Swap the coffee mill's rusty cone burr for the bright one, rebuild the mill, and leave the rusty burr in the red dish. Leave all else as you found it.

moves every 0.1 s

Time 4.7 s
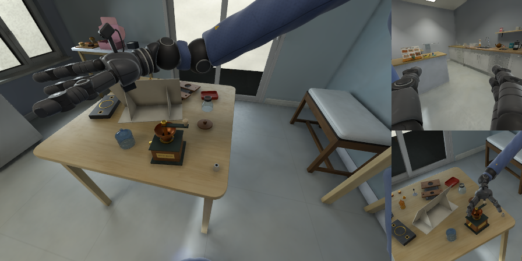C543 R433537313425507434435514575152t500408677i515590678m485590678e596481346

R499499499
B499496503
B495487509
B491476518
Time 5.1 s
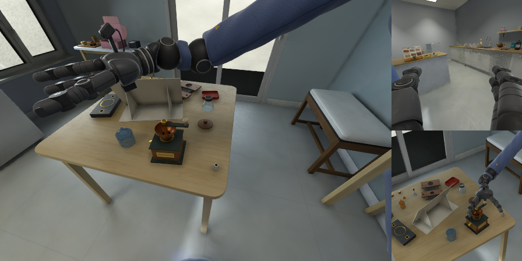C543 R433537313425507434435514575152t500408677i515590678m485590678e597481346

B487464527
B484455533
B482449538
R499500499 B481445540
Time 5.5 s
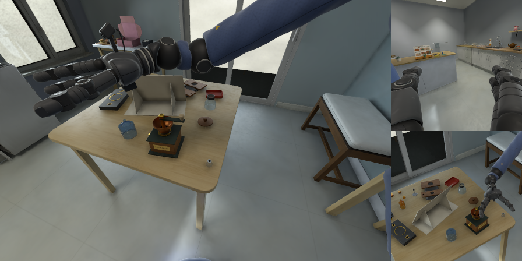C543 R433536313425507434435514575152t500408677i515590678m485590678e596481346

B481445540
B482449537
B484456532
B487465526
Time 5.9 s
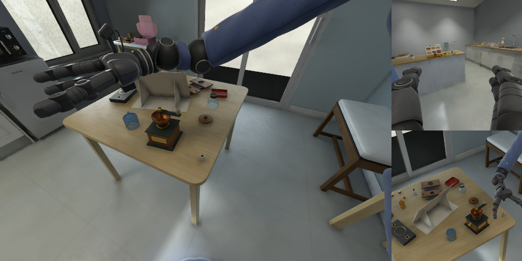C543 R432537313425507434435514575152t500408677i515590678m485590678e595481347

B491477517
B496489508
hold
hold
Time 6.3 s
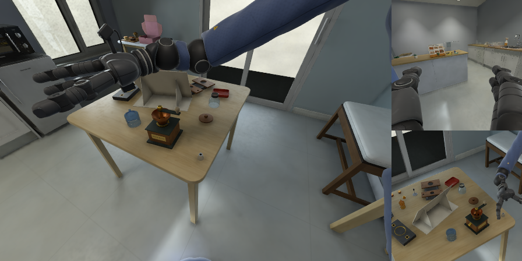C543 R432537313425507434435514575152t500408677i515590678m485590678e595481347

hold
hold
R500499498
hold
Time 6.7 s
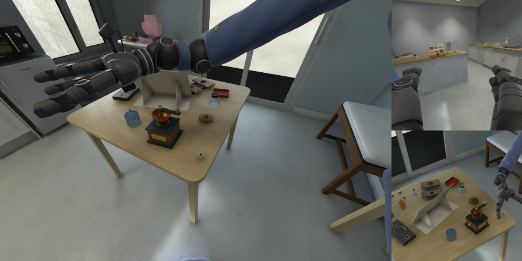C543 R433537313425507434435514575152t500408677i515590678m485590678e596481346

hold
hold
hold
hold
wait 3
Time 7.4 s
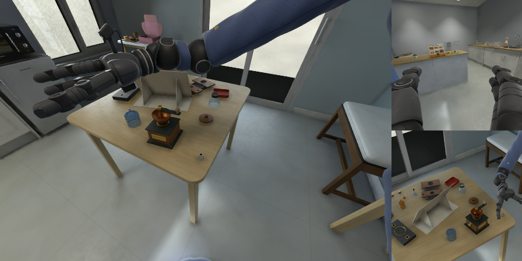C543 R432537313425507434435514575152t500408677i515590678m485590678e596481347

R504502505500504497500t500506500i500494500m500494500
R509506511500508494500t500512500i500488500m500488500
R514508515500511492500i500489500m500489500
R516510519500514490500t500510499i500490499m500490499e526481475
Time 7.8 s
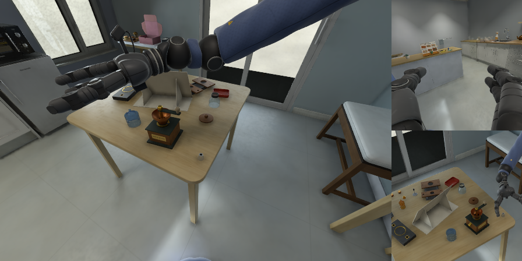C543 R436539318419512442445519581138t500419677i515579679m485579679e603477342

R517511522500515489500t500507499i500490499m500490499e529482473
R516512521500515488500t500506500i500489500m500489500e534493478
R516512521500515488500t500506500i500488500m500488500e535499480
R517511522501516488500t500507500i500488500m500488500e534500480
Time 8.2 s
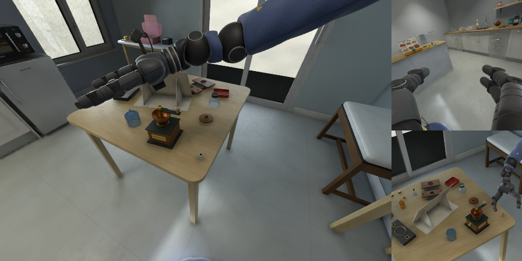C543 R445546330411528464471527592115t500428677i515565678m485565678e616473332

R517511522501515488500t500508500i500488500m500488500e526494478
R516511521501515488500t500508500i500488500m500488500e521494480
R515512521500516488500t500508500i500495500m500495500e519496482
R516512522500516488500t500509500i500495500m500495500e513490481
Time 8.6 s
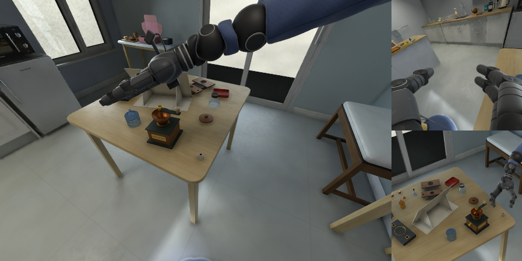C543 R452552341411543484498530595094t500437677i515554678m485554678e626472324

R516511522500515488500t500509500i500497500m500497500e507486481
R515511522500515487500t500509500e507492486
R515511521501515487500t500504500i500493500m500493500e503491487
R516512522501516488500t500500499i500499500m500499500e495482484
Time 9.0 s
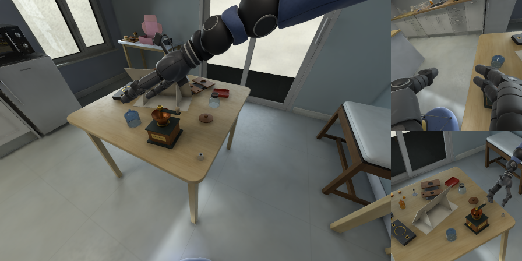C543 R460557351418558504524528593081t500446677i515549678m485549678e628467317

R515511521500516488500t500504500i500497500m500497500
R514512521500516488500t500502500i500502500m500502500e488483491
R515512522500515488500e489491498
R515512523500515488500e483486497
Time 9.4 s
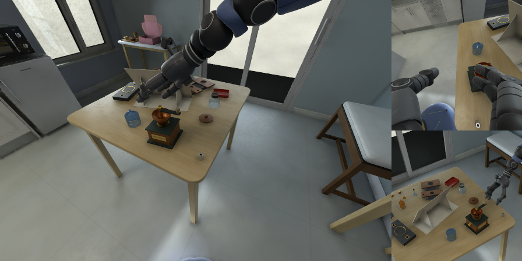C543 R468564362432570520549523584080t500448676i515550678m485550678e624461314

R515512523500516488500e474479493
R514512522501516487500e470478494
R514512522501516487500e474489504
R514512522500515488500e473493509
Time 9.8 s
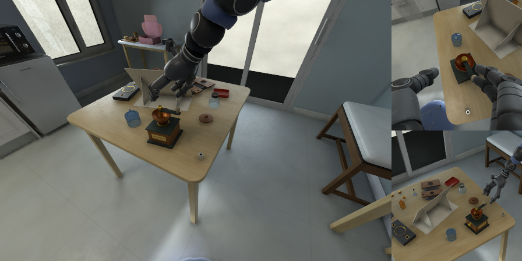C543 R476569373451580534570512570080t500448676i515550678m485550678e614453313

R514513523500515488500
R513511522500515489500
R509509515500512491500
R506506510500508493500
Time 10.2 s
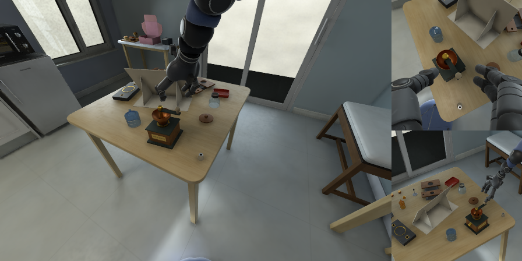C543 R482574381470586541583502556080t500448676i515550678m485550678e601449314

R502503505
hold
R499499499501501499500
hold
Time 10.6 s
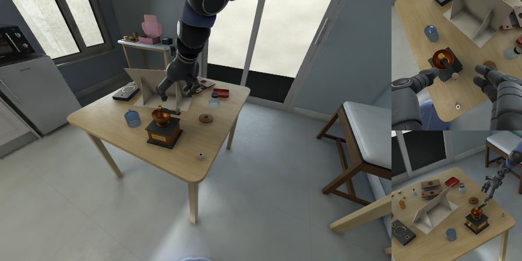C543 R482575382473586542585500553080t500448676i515550678m485550678e596447314

hold
hold
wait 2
R498498498
hold
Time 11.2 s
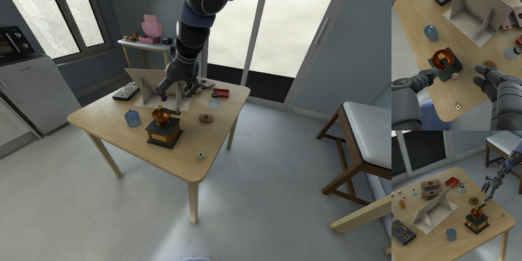C543 R482575382473586543585500553080t500448676i515550678m485550678e596447314

hold
hold
R497501500494512505500t500508494i500492493m500492493
R494503501488525509500t500512489i500488488m500488488e495507511
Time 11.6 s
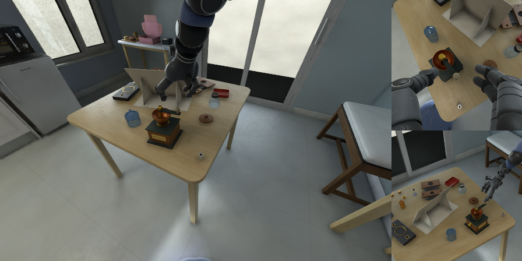C543 R482575382474587541588504547077t500449676i515549677m485549677e596447315

R492504502485535512500t500512487i500487485m500487485e490508514
R490504501483541513500t500513487i500488488m500488488e490510517
R490504502483544513500i500495493m500495493e490512519
R491505502484545512500t500506495i500497497m500497497e490513520
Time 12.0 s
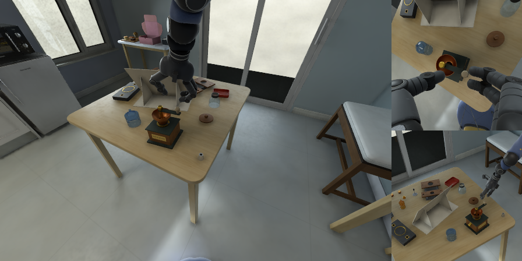C543 R479577383479592533596527487044t500466660i515533661m485533661e591451321

R491504501485546511500t500503499i500497499m500497499e490514519
R491505502485546510500t500501504i500496499m500496499e490514519
R490505502486547510500t500494505i500497500m500497500e489515520
R490505502487547509500t500501499e489515520
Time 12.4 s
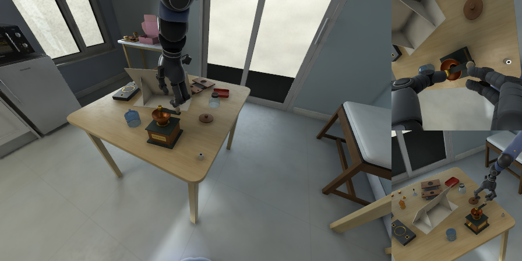C543 R475580384484596525558530424040t500467662i515530660m485530660e586457329

R490505501488547508500e488516519
R491505502488548507500e487517519
R490505502488550506500t500501499
R490505502489551505500
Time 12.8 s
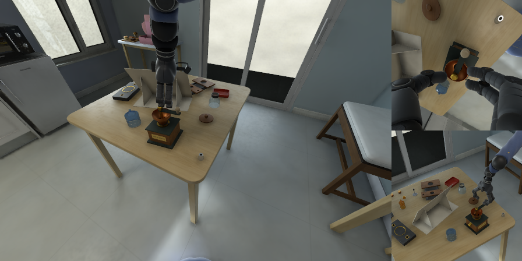C543 R471583385489598517487515402038t500469659i515529660m485529660e581464337

R490505502491551504500e486519518
R490505502491551503500e485517516
R490506501492551503500e485518517
R491505502493551502500e487519517
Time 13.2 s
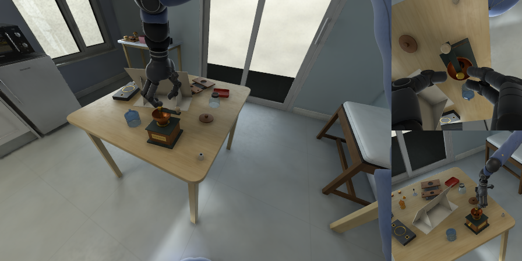C543 R468585386494599510422501438038t500469659i515529660m485529660e575471344

R491506502494551501500e487521517
R490506501494551501500e486521516
R490505501495551501500e487520515
R491505502496552500500e487520514
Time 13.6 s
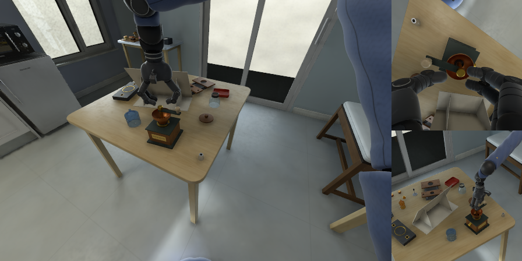C543 R464588387497600504401497511038t500469659i515529660m485529660e570479351

R491506502496552500500e487520514
R490506501497551500500e487520513
R491505501498546499500e487507505
R492504500499539499500e485489494
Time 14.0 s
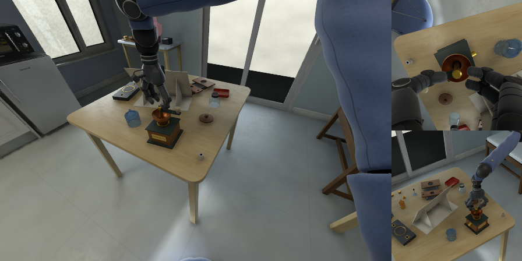C543 R461591387500600500435500576038t500469659i515529660m485529660e564485355

R494501500500526500500e489484491
R498499499500511500500e496493495
hold
hold
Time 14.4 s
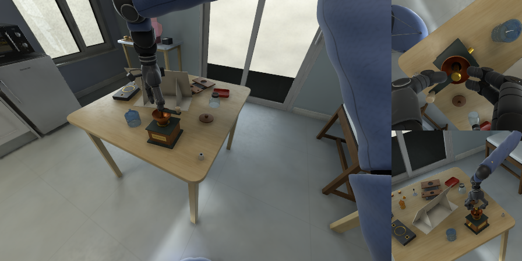C543 R460591388500600500455500589038t500469659i515529660m485529660e561481352

R499499499500501500500
R500500499500504500500
R502501499500508500500
R504503500501512500500
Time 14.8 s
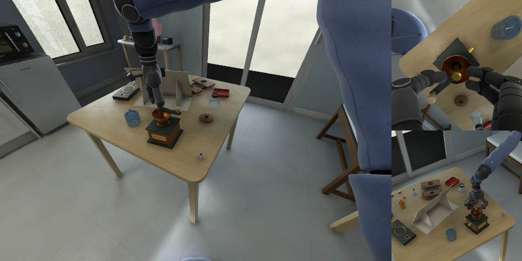C543 R460592388500600500461500592038t500469659i515529660m485529660e562482353

R505504500501514500500t500503500i500497500m500497500
R503507499500511500500t500504499i500497499m500497499
R501509498500505500500t500503500i500497500m500497500
R499507498t500504500i500495500m500495500
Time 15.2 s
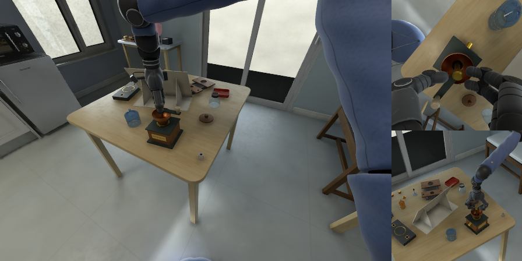C543 R462595388500600500475500597032t500472658i515527660m485527660e564485355

R499501499
Rt500503500i500495500m500495500
Rt500503500i500495500m500495500
Rt500503500i500495500m500495500
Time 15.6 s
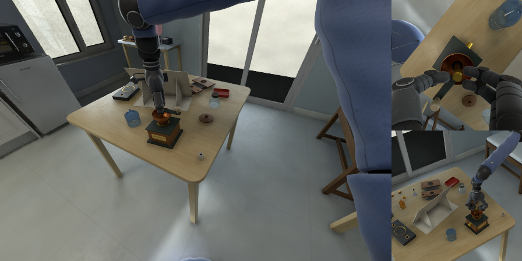C543 R462596388500600500475500597024t500475659i515521660m485521660e565485355

Rt500503500i500495500m500495500
Rt500504500i500495500m500495500
Rt500504500i500495500m500495500
Rt500504500i500495500m500495500
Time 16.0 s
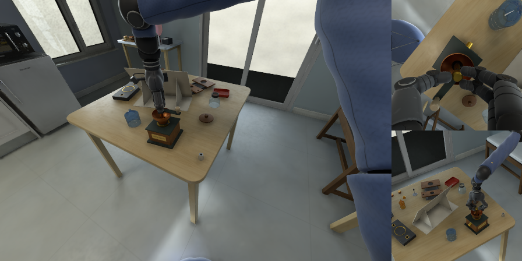C543 R462596388500600500475500597015t500479659i515517660m485517660e565485355

Rt500500499i500499499m500499499
Rt500506496i500494497m500494497
Rt500513492i500489493m500489493
Rt500517489i500485491m500485491
R499499498500497500500t500516491e499498499
R499499498500480500500t500517491i500483491m500484491e498493496
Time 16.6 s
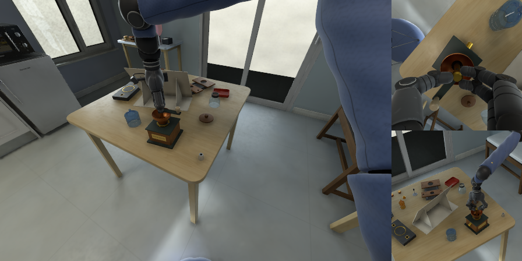C543 R462596388500600500470500595012t500482658i515516660m485515660e564485354

R499499499500462500500
R500499499500452500500e496488493
R500499499500451500500
R499500499501451500500e493486491
